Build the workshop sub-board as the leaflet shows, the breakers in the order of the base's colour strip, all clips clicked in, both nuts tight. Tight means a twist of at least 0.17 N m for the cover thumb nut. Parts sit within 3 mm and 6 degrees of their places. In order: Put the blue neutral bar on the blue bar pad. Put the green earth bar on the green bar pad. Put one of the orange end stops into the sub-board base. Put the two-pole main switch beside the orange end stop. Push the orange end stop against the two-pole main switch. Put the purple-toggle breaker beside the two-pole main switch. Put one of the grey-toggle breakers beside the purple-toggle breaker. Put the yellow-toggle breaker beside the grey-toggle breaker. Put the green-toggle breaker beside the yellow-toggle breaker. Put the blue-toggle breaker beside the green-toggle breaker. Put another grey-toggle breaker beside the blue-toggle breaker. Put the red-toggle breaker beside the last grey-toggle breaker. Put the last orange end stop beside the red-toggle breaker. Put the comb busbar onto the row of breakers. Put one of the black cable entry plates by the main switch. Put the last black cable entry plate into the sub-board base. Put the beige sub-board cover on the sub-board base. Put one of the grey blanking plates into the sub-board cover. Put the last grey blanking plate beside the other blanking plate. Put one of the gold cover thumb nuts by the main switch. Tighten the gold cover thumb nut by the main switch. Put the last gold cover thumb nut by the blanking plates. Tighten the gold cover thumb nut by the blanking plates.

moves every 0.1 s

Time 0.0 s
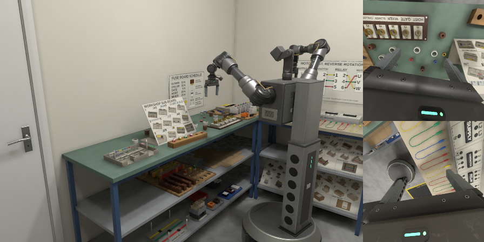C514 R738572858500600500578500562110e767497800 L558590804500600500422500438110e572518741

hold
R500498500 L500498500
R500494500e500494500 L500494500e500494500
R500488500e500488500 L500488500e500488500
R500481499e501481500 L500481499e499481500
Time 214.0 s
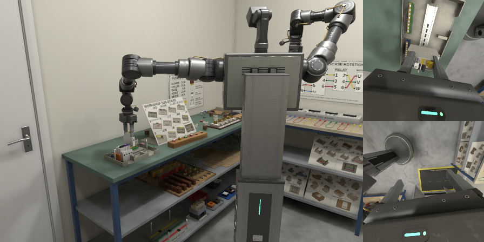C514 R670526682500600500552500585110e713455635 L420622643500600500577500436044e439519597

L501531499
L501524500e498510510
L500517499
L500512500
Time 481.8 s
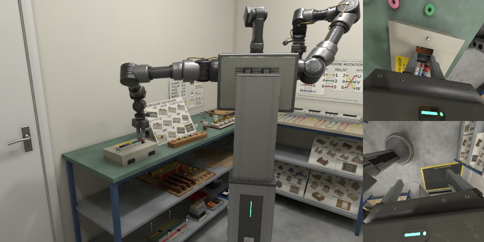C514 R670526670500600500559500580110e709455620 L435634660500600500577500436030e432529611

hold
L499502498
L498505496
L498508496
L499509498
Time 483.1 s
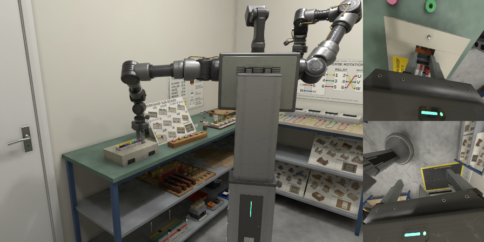C514 R672526670500600500559500581110e709454620 L434638659499600501577501436031e432527614

hold
L500508499
L500501500500500500514
L500500500
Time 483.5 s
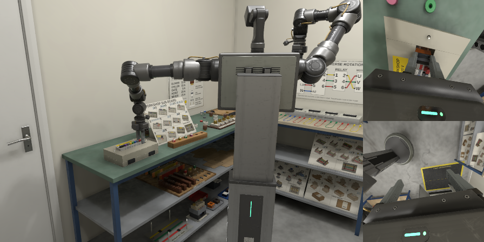C514 R671526670500600500559500580110e709455620 L434638659499600501577501436031e432528613

L500499500
hold
hold
hold
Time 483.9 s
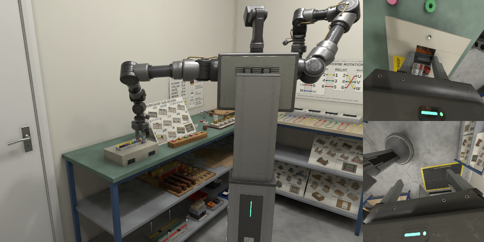C514 R671526670500600500559500580110e709454620 L434638659499600501577501436045e432527613

L500499501
L499492500
L500482500500499500507
L504469501500498500500
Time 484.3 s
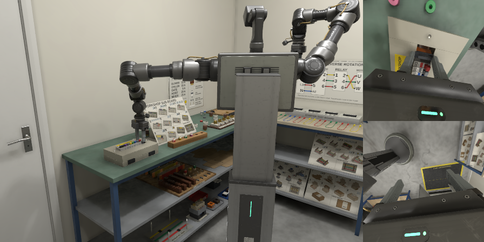C514 R670526671500600500559500580110e709454620 L434635659499600501577501437045e432527611

L510462504500494500500
L526472511500483500500
L542487518500471500500
L553498524500464499500
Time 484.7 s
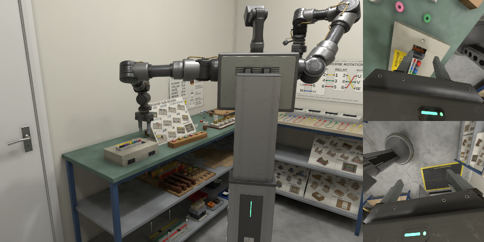C514 R671526670500600500559500580110e709454620 L443624663499600501589502454052e432526611

L554501525499463499500
L554501524499463499500
L555500523500463500500
L555499522500463500500
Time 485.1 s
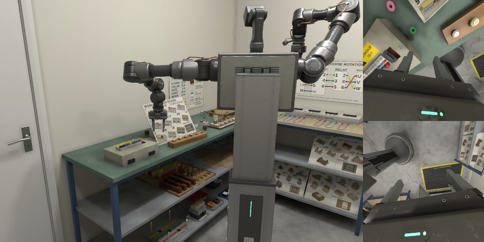C514 R670526671500600500559500580110e709454620 L464624672499600500600501502052e434527628

L555500523500462499500
Re500500500 L555500524500462499500e520500557
L554500524500462499500e525499558
L553499524501463500500
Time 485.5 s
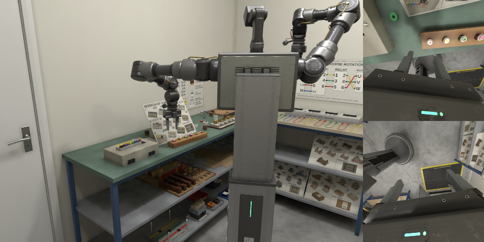C514 R670526670500600500559500580110e709454620 L483624680500600500589500545052e442527651

L552500521500464500500
L546500519500468500500
L538500516500474499500
L525500510500482499500
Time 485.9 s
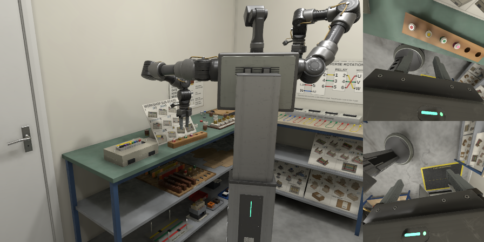C514 R671526670500600500559500580110e709454620 L504624689500600500557500582052e454528669

L515500506500489500500
L507500503500494500500
hold
hold
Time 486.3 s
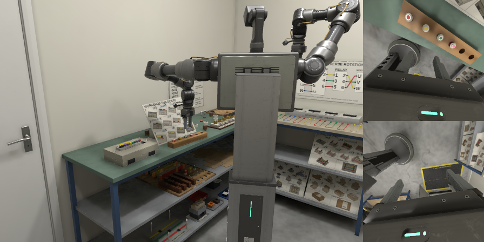C514 R670526670500600500559500581110e709454620 L508624691500600500548500588052e457529673

hold
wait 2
L499500500
hold
hold
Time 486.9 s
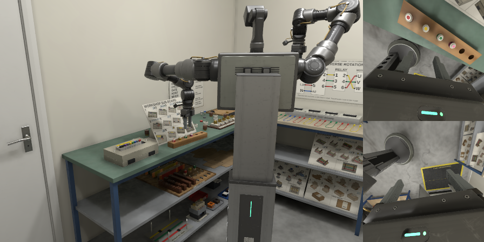C514 R670526670500600500559500580110e709454620 L508624691500600500548500587052e457529672

hold
B501500500
B505500498
B511500496
B518500493
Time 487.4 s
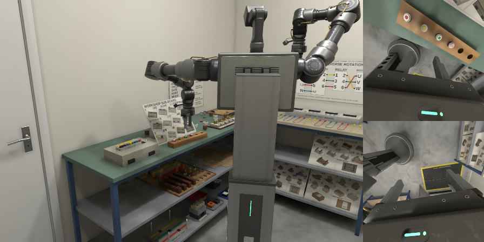C514 R671526671500600500560500580110e710454622 L508624692500600500549500587052e458529675

L500501502 B524500491
B530500488
B535500486
B541499484
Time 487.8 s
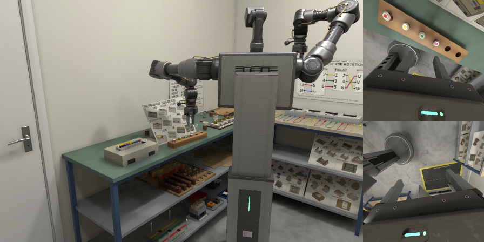C514 R677526680500600500562500578110e713454629 L515624707500600500552500586052e463529690

B546499482
B551499481
B555499480
R501501502 L502501502 B559499477
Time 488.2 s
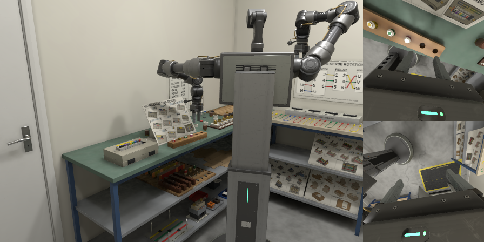C514 R685526693500600500566500575110e720454642 L524624727500600500556500583052e474529717

L501500501 B564499475
B567498474
B570498472
B572498472
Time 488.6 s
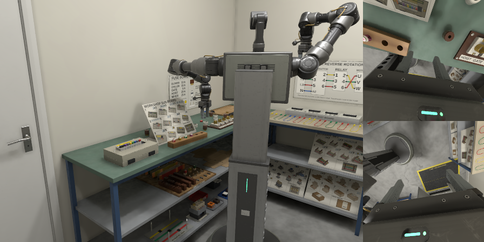C514 R701526714500600500572500569110e731454658 L544624762500600500563500578052e491529753

B574498473
B576498470
B578498470
L501500500 B579498470
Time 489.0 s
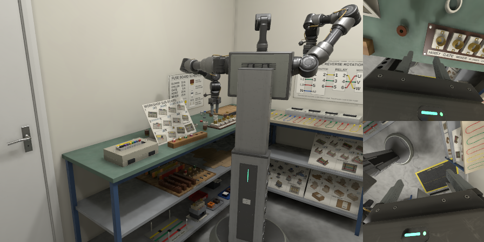C514 R716526732500600500577500564110e744454676 L563624791500600500568500573052e512529790

B579498469
B578497469
R501500499 B577497469
B576498471
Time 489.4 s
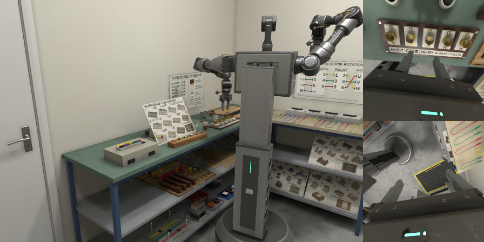C514 R740526754500600500583500556110e759454693 L594624828500600500575500566052e539529828

B574498473
B571498473
B568498473
B565498476
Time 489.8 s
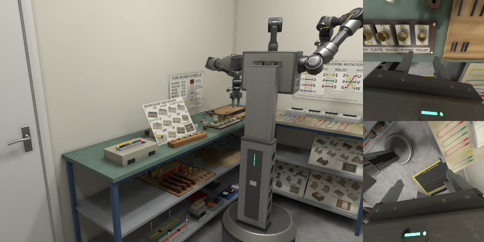C514 R760526770500600500587500549110e774454708 L620624856500600500580500560052e566529860

B562498476
B558498478
B553499481
B548499483
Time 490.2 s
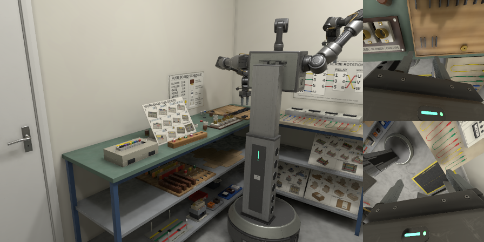C514 R776526780500600500590500543110e788454719 L641624875500600500584500555052e590529884

R498499499 L498499499 B543499484
B538499484
B533499488
B526499490
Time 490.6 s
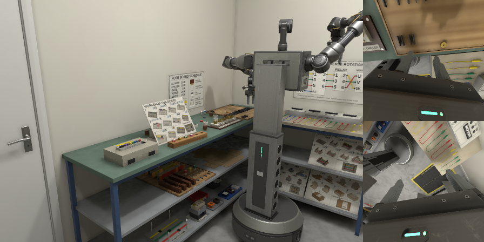C514 R790526789500600500592500539110e797454726 L660624890500600500586500550052e607529900

B521499493
B515500495
B509500498
hold
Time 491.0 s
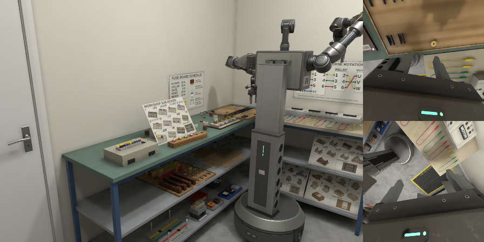C514 R795526793500600500593501538110e801454729 L667624895500600500587500549052e613529906

hold
hold
hold
hold
